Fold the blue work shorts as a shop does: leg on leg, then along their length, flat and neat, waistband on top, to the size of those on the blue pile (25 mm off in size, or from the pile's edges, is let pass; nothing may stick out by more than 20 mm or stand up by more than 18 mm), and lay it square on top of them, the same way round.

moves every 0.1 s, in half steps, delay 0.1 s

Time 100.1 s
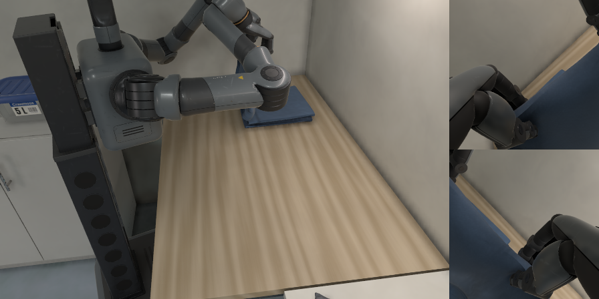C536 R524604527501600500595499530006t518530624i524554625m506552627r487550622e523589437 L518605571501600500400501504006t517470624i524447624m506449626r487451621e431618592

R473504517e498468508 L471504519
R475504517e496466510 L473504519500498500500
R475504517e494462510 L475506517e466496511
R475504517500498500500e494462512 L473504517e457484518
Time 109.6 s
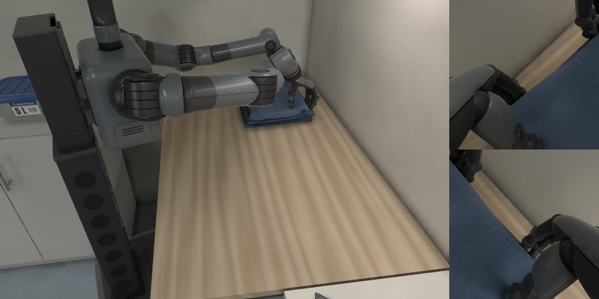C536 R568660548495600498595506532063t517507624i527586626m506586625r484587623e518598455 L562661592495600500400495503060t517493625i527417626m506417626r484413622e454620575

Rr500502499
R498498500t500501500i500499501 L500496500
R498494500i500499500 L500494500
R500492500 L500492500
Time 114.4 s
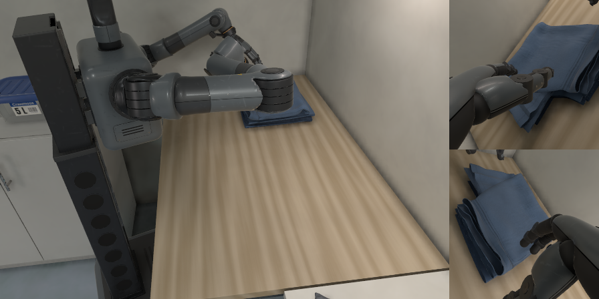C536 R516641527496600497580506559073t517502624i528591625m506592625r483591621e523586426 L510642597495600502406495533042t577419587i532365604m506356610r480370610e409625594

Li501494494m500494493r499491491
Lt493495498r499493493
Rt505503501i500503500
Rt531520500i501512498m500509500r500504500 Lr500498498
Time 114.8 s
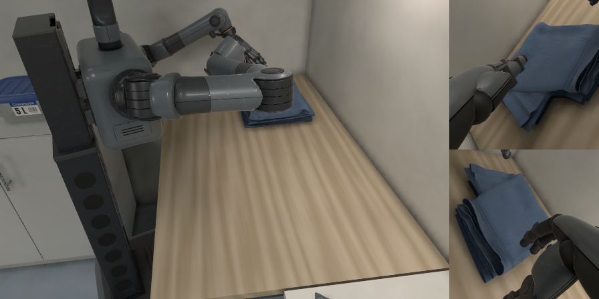C536 R516641527496600497580506559073t517502624i528591625m506592625r483591621e523586426 L510642597495600502406495533029t560398575i533358597m506348602r478357598e409625594

Rt553545487i503531488m500531497r499514499
Rt549567468i504539480m500544489r497534491
Rt516575455i504531480m500546479r496540483
Rt486558463m500525485r497529484
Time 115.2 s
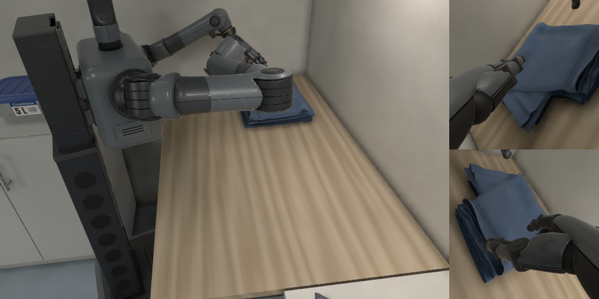C536 R516641527496600497580506559048t579571594i532632607m506639614r480625613e523586426 L510642597495600502406495533028t558397574i533357597m506348601r478356597e409625594

Rt480532481i501509491m500510491r499514490
Ri501506494m500506493r499509492
Rt495504498r499507493
R498502498502498498500t497502499i500502498 L498502496500502500500
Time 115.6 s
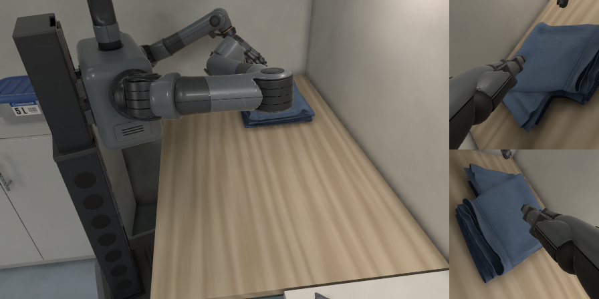C536 R516641527496600497580506559028t560602575i533641598m506651603r478641600e523586426 L510642597495600502406495533028t558397574i533357597m506348601r478356597e409625594

R494506496504494498500t499501500m500501499 L494506490498506498500
R490510494506490496500 L489510482496510494500
R488512492508488494500t501500500 L485514477494514490500
R486516493510484492500 L481518471492516488500
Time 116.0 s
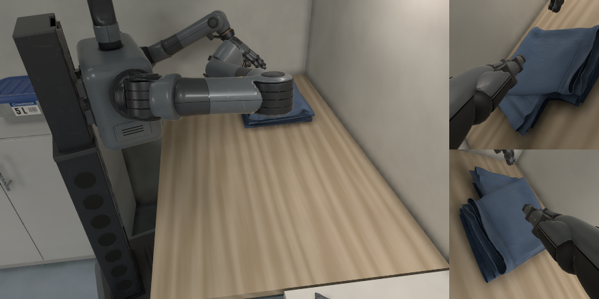C536 R514643526499600501576500565028t560603574i533642597m506653601r478644597e523588423 L508644593500600499408500540028t558397574i533357597m506347601r478356597e406628593

R486522491514480490500t498501500 L479522467492520486500
R484526491514478490500e493518464 L481524465491522484500
R486524493514476490500t497501500 L483526465490522486500
R488524494516476489500 L485526469490522486500
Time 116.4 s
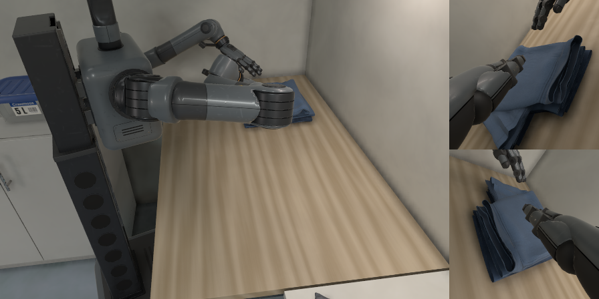C536 R511647525506599510566489575028t559603574i533642596m506653601r478644597e522591417 L505648587509599493415512552028t558397574i533357597m506347601r478356597e401632590

R490526494516478489500t501500500 L487526470489524484500
R492526494514478490500t501500500 L491526474489524484500
R494524494514478490500 L495526476490522486500
R498526496514478490500t501500500 L499526478490522486500
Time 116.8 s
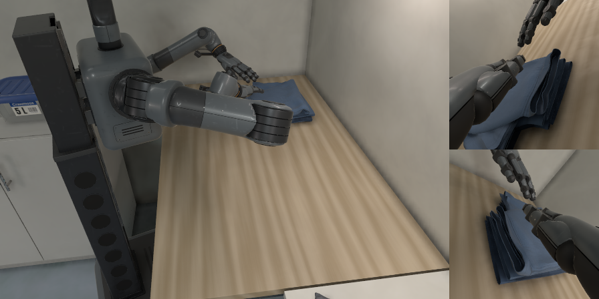C536 R510653524512597522550475583028t559603574i533642596m506653601r478644597e520597409 L503654580518597482428525565028t558397574i533357597m506347601r478356597e397638585

R500528500516476491500 L501530480488524488500
R502532502516476495500 L505532482488524490500
R506534506516476497500t499500500 L509532482488524492500
R510534510516476497500 L513532484488524492500
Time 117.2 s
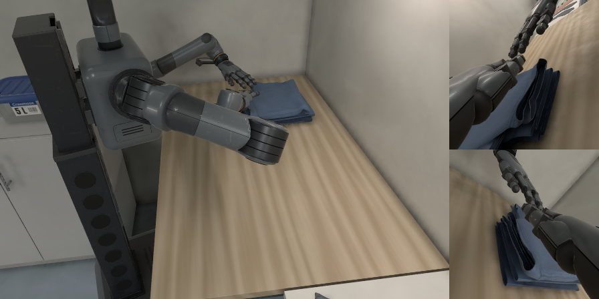C536 R510659525512593535532463587029t561602574i533642596m506653601r478644597e516604402 L503660575522593470443537573028t558397574i533357597m506347601r478356597e399642582

R514532513516476497500t498501500 L516534487488524492500
R517530515514478497500t497501500 L518530491488524492500
R516528513512480498500 L518526493490520494500
R514520511510484498500 L516520497492516496500
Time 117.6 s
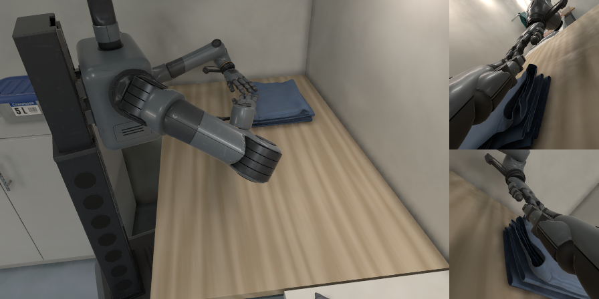C536 R513666528507588546516453587028t559603574i533642596m506653601r478644597e512614399 L507667572521588457460548578028t558397574i533357597m506347601r478356597e408644580

R510514510508490498500 L514514499494512496500
R506508508506494498500 L508508500
L502504500500502500500
R500500500
